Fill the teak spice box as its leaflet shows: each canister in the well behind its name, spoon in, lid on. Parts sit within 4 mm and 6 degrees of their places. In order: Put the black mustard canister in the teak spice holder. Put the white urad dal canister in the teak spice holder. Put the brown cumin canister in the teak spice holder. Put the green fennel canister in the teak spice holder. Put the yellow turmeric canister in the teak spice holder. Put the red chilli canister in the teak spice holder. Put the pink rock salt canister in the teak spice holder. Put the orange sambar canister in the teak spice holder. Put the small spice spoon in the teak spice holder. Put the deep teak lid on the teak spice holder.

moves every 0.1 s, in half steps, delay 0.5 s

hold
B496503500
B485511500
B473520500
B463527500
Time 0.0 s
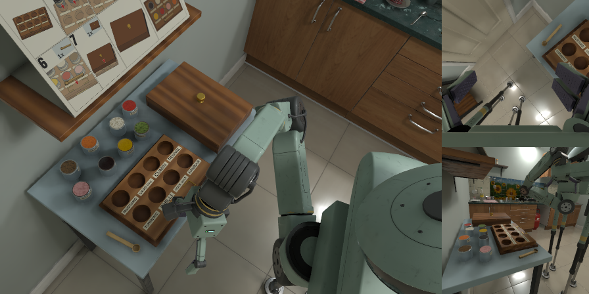C560 R501682297471591472472520594120e562673379

B461529500
B466525500
B478516500
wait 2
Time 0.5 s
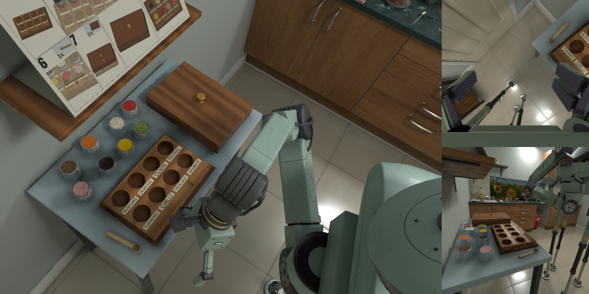C560 R506682289471591472472520594120e566673373

hold
hold
hold
hold
R498502503
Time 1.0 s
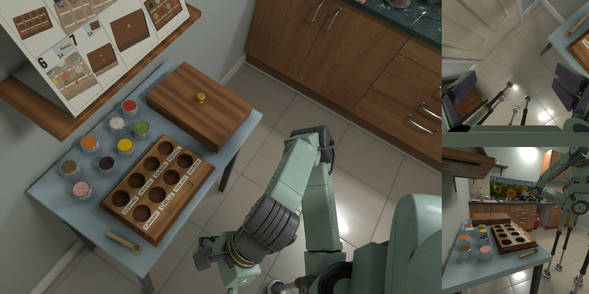C560 R516682276470591472472519594120e576673358

R493506520504508501500
R485514541508516503500
R475524568514526505500
R466532591519536509500
R460538607521542513500
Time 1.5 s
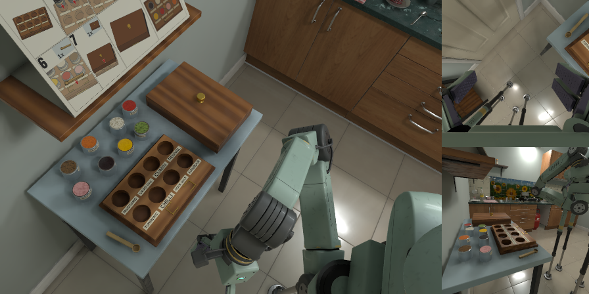C560 R515682277471591472472520594120e576673358

R459540614520544517500
R458540615520544520500
R458538613519544521500
R458538615518544526500
R457538617516542529500e539532504
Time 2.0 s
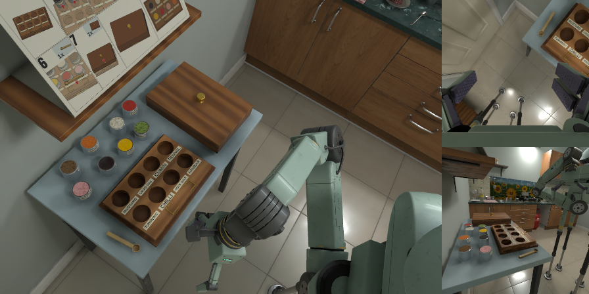C560 R509688294462592490493508599120e584674359

R458538615516540532500
R459536611515538533500
R464532600512532531500
R469526584510526527500
R478518558507518520500
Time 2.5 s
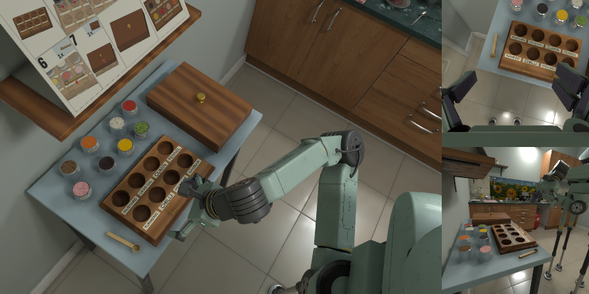C560 R497699324448582522532495594120e598678360

R486512537507512515500
R493506517
R499502504502502504500
hold
hold
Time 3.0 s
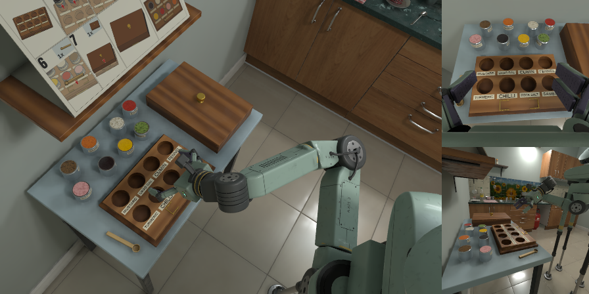C560 R488708350439564546559498580120e604688361

R482508504500498500495
R462518512500496500484
R436532520500496500500
R421540524500494500475
R410546526502492501500
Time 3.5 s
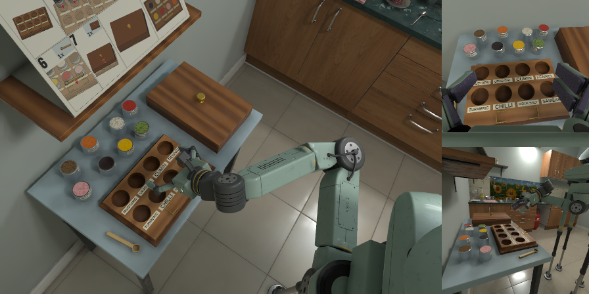C560 R486709353438560550562500578120e604691361

R406546528500492503479
R406546528500492503500
R410544529502492501486
R422540525502494501500e445518497
R436532520500496503493
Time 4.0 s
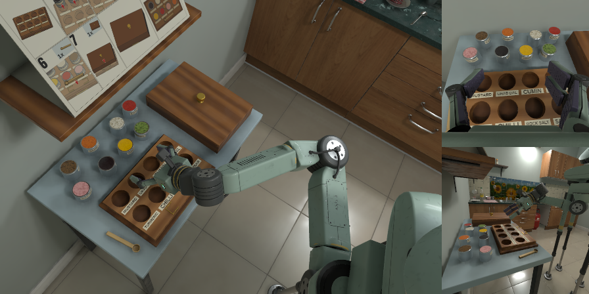C560 R472716358436560547559500581097e595694363

R453522513500496503500
R471516509
R486506505
hold
hold
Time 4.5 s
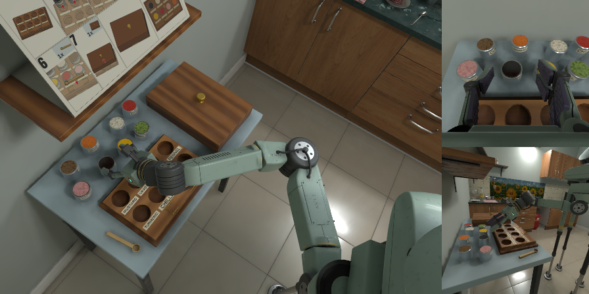C560 R448728365432559544554500584072e577701363

hold
R496510502
R493522502
R493534502
R495536504500500500491
R498528503
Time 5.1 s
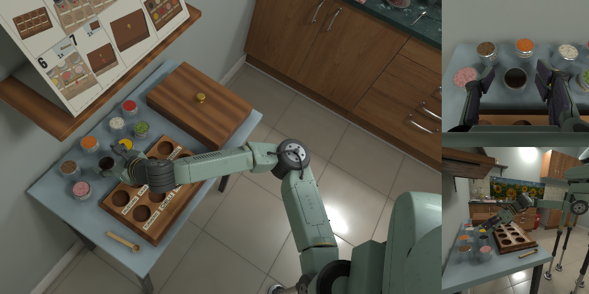C560 R443731367431559543553500585070e572703363

R499520502
R500512500
R500504500
hold
R500498500500500500481
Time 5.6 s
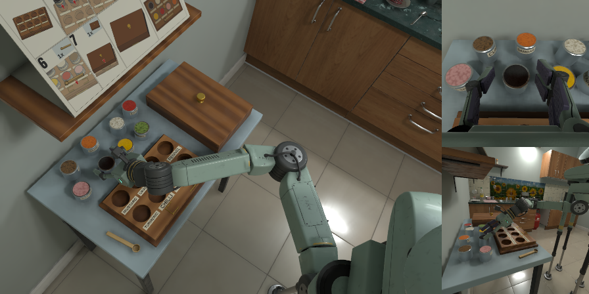C560 R441737367431559543553500585069e571707362

hold
hold
hold
hold
hold
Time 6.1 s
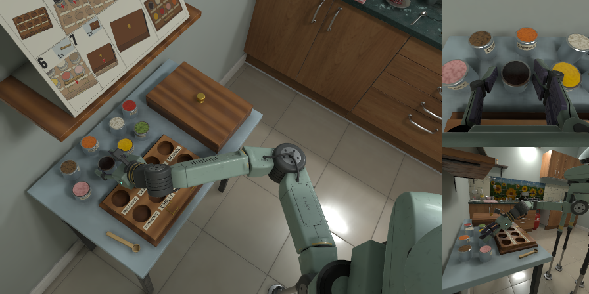C560 R441740367431559543553500585061e571709362

R500496500
R501480498
R505462494500498500500
R517450470
R531446444500498500500e514464505
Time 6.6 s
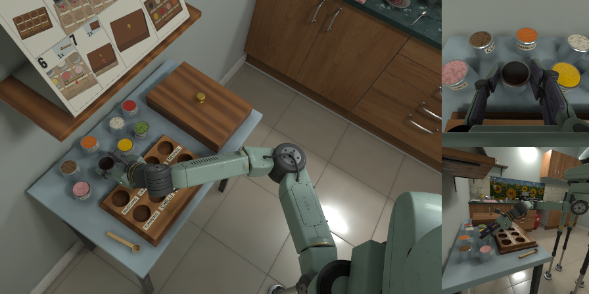C560 R441740367431559543553500585051e571709362

R542458422e518466503
R546480413500498500500
R543498417500496500500
R538506431
R525514456
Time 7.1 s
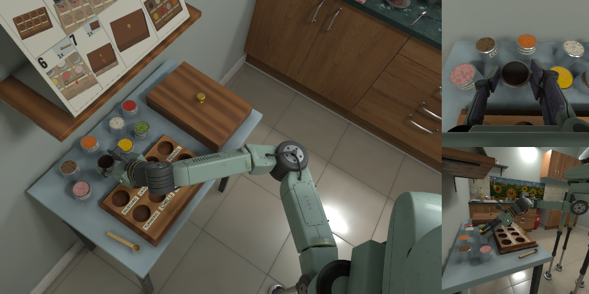C560 R443733365431559542552500585051e572705363

R513518475
R504514488
hold
R500500500
hold
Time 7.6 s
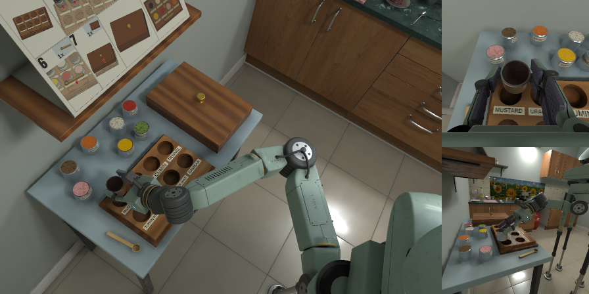C560 R454727344430558541550500587051e576701363

R500500500
R500504500
R500508500
R500508500
R500510500
R501512498
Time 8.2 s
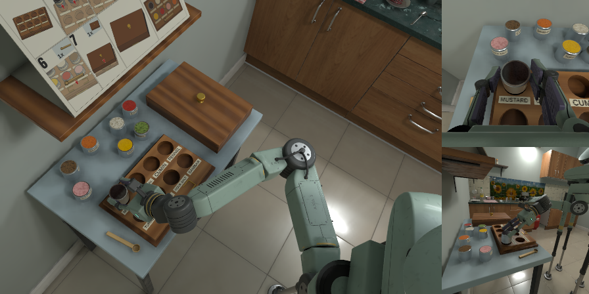C560 R456730341430559540550500587051e576702363

R501512498
R500510500
R500512500
R500512500
R500512500
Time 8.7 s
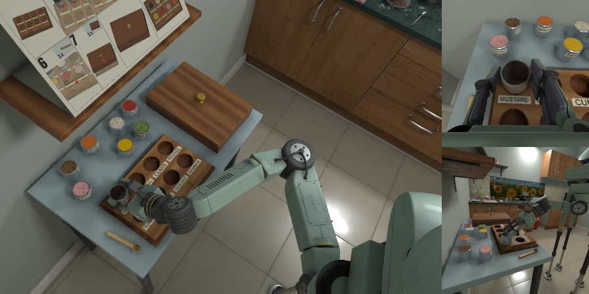C560 R456732341430559540550500587051e576704363

R500510500
R500508500
hold
hold
R500502500498500499510
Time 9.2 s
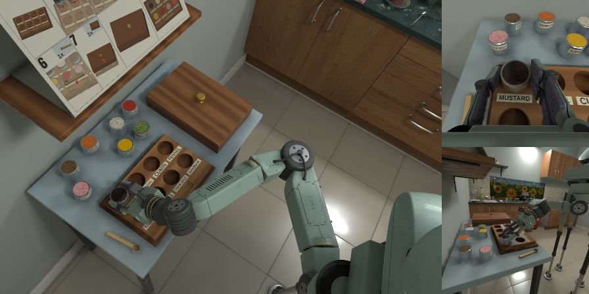C560 R456735341430559540550500587051e576706363

R500502500498500499508
hold
hold
R500494500
R500478500
R500464507
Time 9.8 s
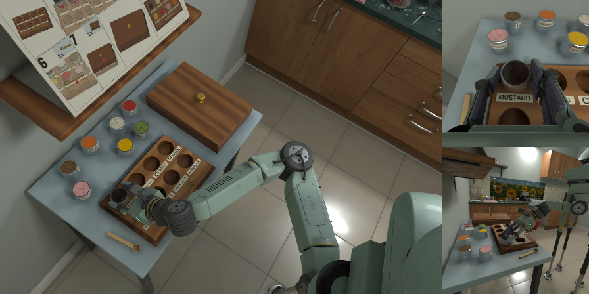C560 R456737341430559540550500587052e576707363

R497462525
R491468550500504500503e509478501
R486484581502506501500e512486501
R483498599502508501505e516498502
R483506609500508500500
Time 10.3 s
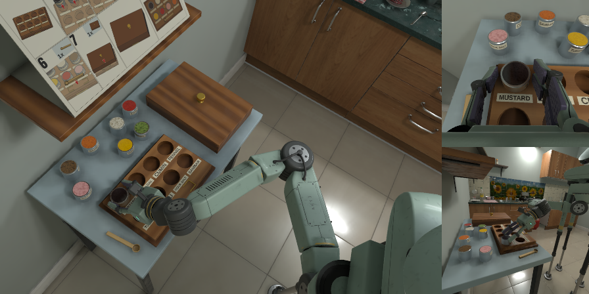C560 R456735341430559540550501587059e576706363

R481504607500506500500
R483504609502508501500
R482504606502508501504
R481506605502508501500
R484504600502508501500
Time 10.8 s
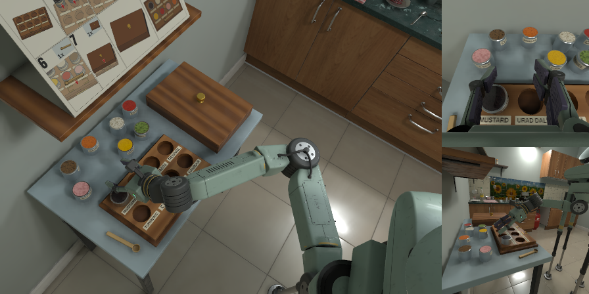C560 R453729357431559543553500585064e579702364

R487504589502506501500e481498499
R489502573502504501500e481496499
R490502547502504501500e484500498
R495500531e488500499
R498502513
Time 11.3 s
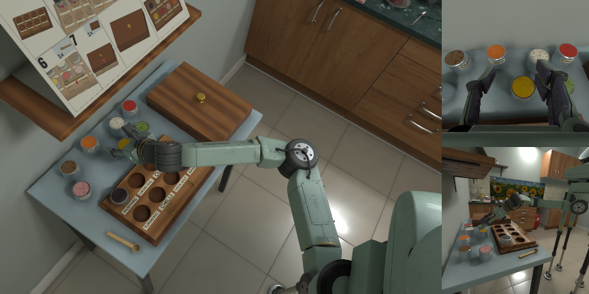C560 R448730386434558548559500581068e577703363

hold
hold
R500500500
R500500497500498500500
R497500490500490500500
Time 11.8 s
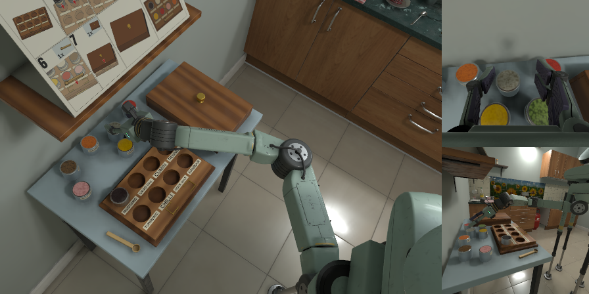C560 R445730403436558551562500578068e573703363

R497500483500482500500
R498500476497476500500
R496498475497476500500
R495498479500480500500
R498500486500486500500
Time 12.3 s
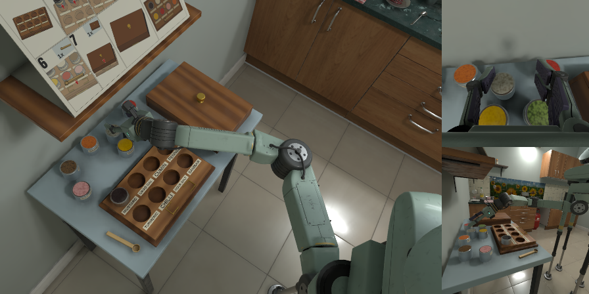C560 R445731403436558551562500579068e573703363

hold
hold
R496512502
R492524504
R492534504
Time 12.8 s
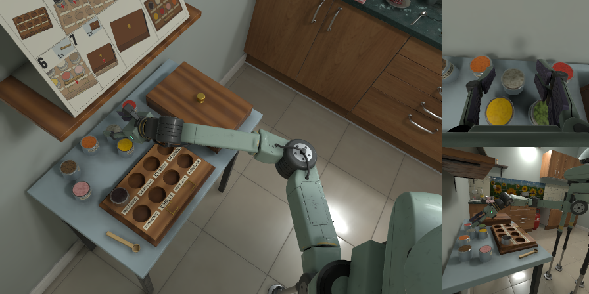C560 R444730397428558538546500589068e577704363

R495536504500500500492
R496530502
R498520499
R500510500
hold
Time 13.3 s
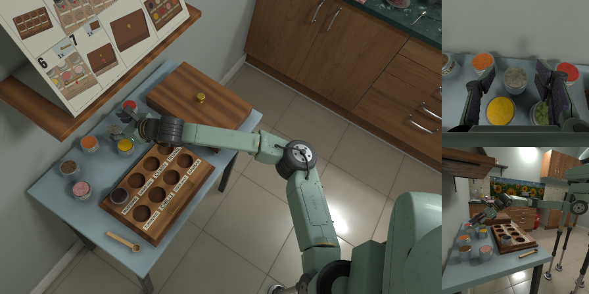C560 R443733397426558535543500590068e577705363

hold
R501500498500500500481
hold
R500500500
hold
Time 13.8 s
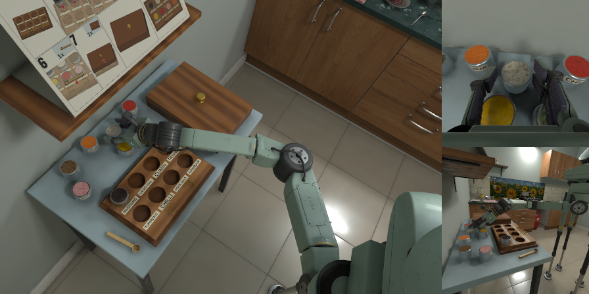C560 R442740397426558535543501590060e576709363

hold
hold
R500496500
R500482500
R500462500
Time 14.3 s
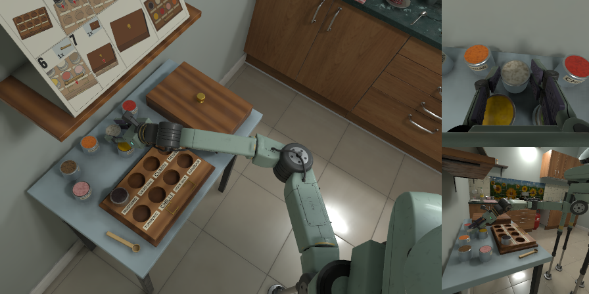C560 R442740397426558535543500590051e576709363

R501444498
R504438491e503460502
R518450466500502500500
R534470440500506500500
R545484421500508500500
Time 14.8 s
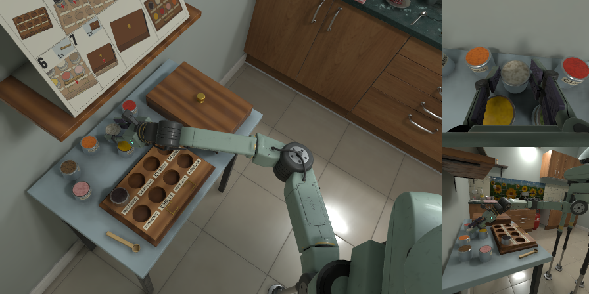C560 R442737398426558535543500590051e576708363

R549492412500508500500
R553496407500508500500
R551496409500508500500
R550498410498508499500e518490499
R546502417498508499500e513490499
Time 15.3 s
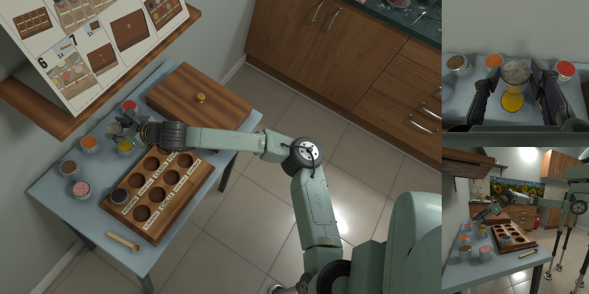C560 R447725388427558537546500589051e580701364

R534514436500506500500e506496499
R526526454500504500500e503510500
R512532477
R503528492
R501516498
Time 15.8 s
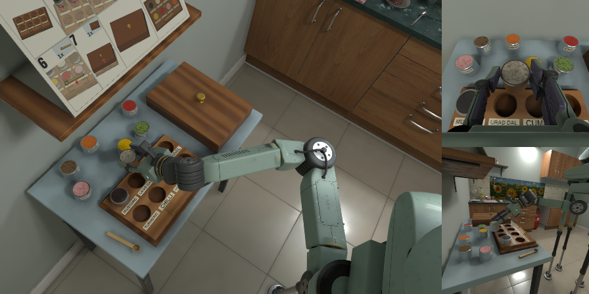C560 R461724364430558543553500585051e589700364

hold
R500500500
hold
hold
hold
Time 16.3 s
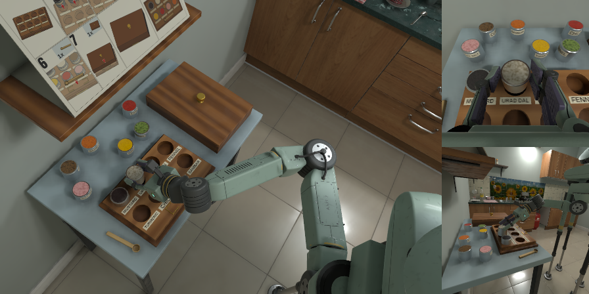C560 R465730356431558545555500584051e590702364

R500502500
R500504500
R501508498
R501510498
R500510500
R500510500
R500512500
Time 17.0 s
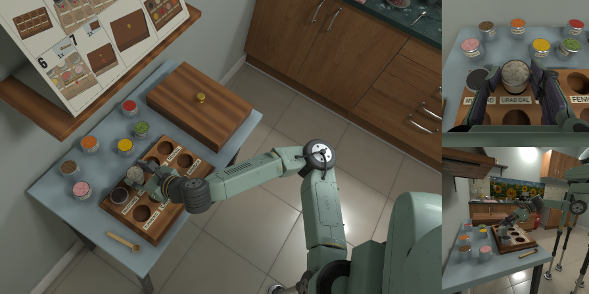C560 R465730356431558544555500584051e590702364

R500512500
R500512500
R502510501
R500512500
R500510500
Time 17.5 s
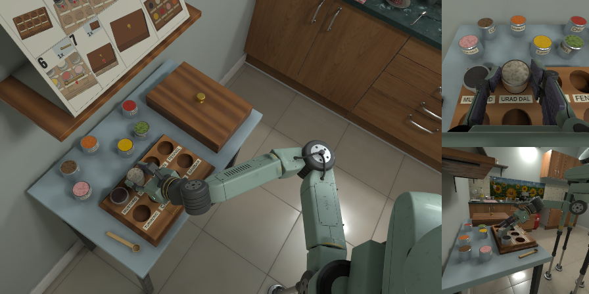C560 R465733356431558544555500584051e591704364

R500506500
hold
hold
R500502500500500497510
R500502500500500497508
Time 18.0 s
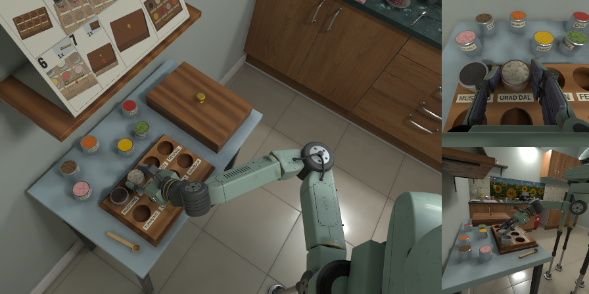C560 R466736356431558544555500584051e591706364

hold
hold
R500494500
R500478500
R497458500
R487450501
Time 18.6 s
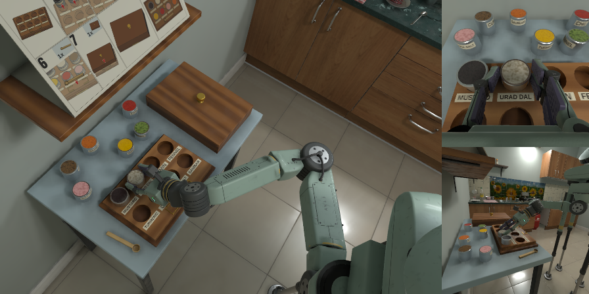C560 R465737356432558544555500584057e591706364

R470454503500500500503
R435472507e441472499
R406492511500498500504
R389502510
R390506512502498501503
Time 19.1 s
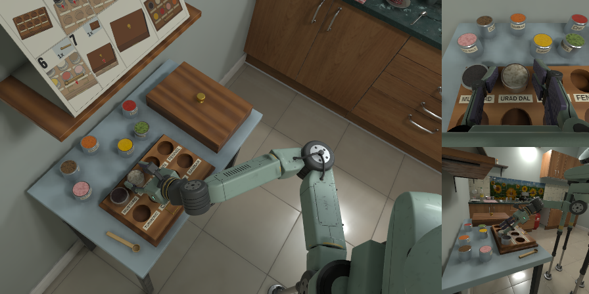C560 R465732356432558544555500584059e590704364

R387506512500496503500
R392506513e412502475
R403508511502498501500e418500473
R423510508e434506475
R452518505e460508483
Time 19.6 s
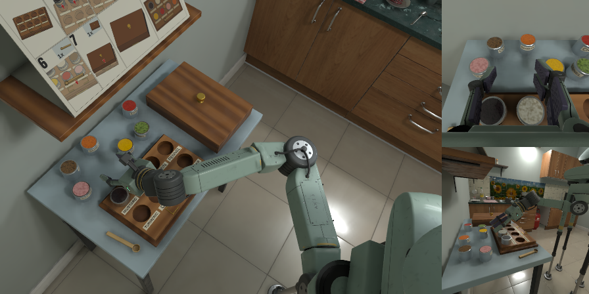C560 R447726358432559544554500584064e573699363

R473520503500498503503e483514493
R492512501e494510498
hold
hold
hold
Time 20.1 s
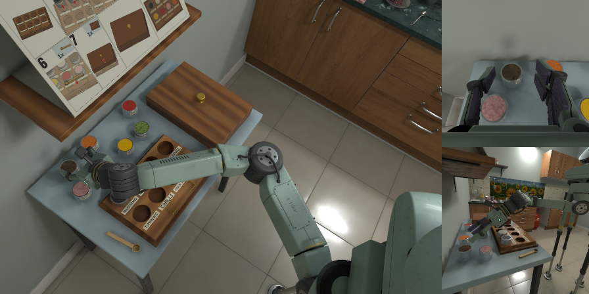C560 R420728361431558542552500585067e550699356

hold
R495512504
R491524506
R491534506
R495534504500500500491
R499528502
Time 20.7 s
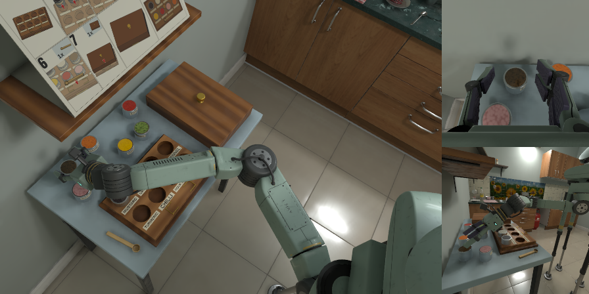C560 R416731361430558542551500586070e548701355

R500520500
R500510500
hold
hold
R500500500500500500481
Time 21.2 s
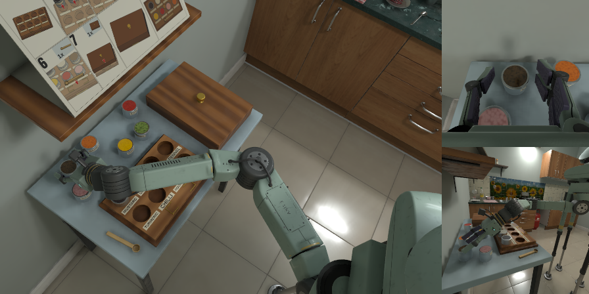C560 R415737362430558542551500586069e546705355

hold
hold
hold
hold
hold
R500498500
